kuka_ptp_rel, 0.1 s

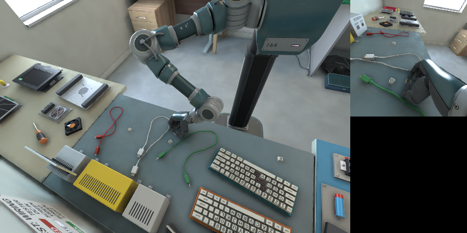R joints 77 62 -113 122 -132 108 21, 389 -349 1, 39 -26 -88, -54 -84 1, 4, tips 17 32 107, 19 57 108, 7 44 74, -10 40 66, -21 39 59. Torso joints 659. Base. Camera 727 -189 629, -55 -23 -80, -24 96 -12

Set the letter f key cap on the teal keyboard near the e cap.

GRIP(0.3)
SET_ring({ring_x 0.0, ring_y 0.0, ring_z -1.1})
